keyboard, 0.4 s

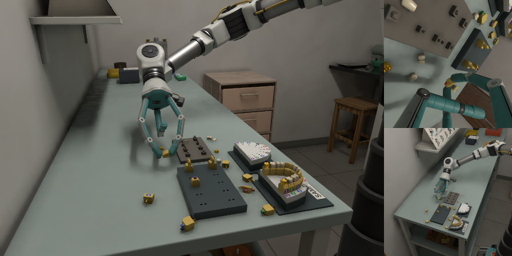R -65 273 562, 18 62 -77, 16 -79 -59, 41, tips 0 53 154, 13 5 200, -12 5 200. Base. Camera 311, 0 36 93, 100 1 0

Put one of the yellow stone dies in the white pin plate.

> d71 r20 w9 i23 q3 j13 x15
